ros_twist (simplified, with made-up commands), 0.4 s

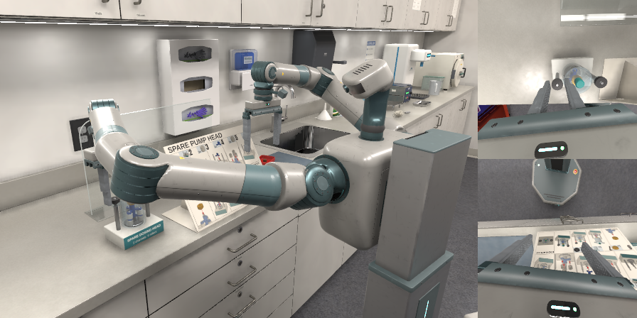R 435 79 235, 0 0 -100, 0 100 0, 128. L 494 607 152, 0 0 -100, 31 -95 0, 37. Base. Camera -479 891 615, 75 -57 -34, -61 -79 0

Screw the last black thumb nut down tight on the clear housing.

right_twist: {linear: {x: 0.000, y: 0.000, z: 0.000}, angular: {x: 0.00, y: 0.00, z: 0.00}}
right_gripper: {position: 0.128}
left_twist: {linear: {x: 0.001, y: 0.002, z: -0.002}, angular: {x: 0.00, y: 0.00, z: 0.75}}
left_gripper: {position: 0.037}
cmd_vel: {linear: {x: 0.000, y: 0.000}, angular: {z: 0.000}}
